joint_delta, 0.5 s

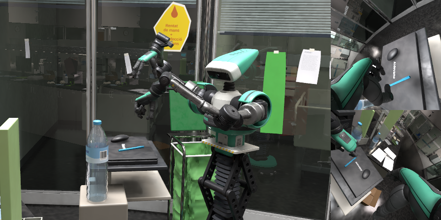R joints 133 43 -86 92 -85 98 -131, 441 -160 1513, 0 0 -100, 100 0 0, 96, tips 15 -12 123, 21 106 124, 4 106 125, -13 107 122, -28 104 102. L joints 86 19 -48 63 79 -89 -45, 593 65 1338, 25 10 -96, -19 98 5, 15, tips 17 -26 106, 17 -69 107, 6 -43 74, -10 -40 66, -21 -39 60. Torso joints 440. Camera 1521 1549 1697, -57 -80 -17, -82 57 3

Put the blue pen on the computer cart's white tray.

R500501500502500500501500 L404473581485463515344500t500500500i500500500m500500500r500500500l500500500 T502
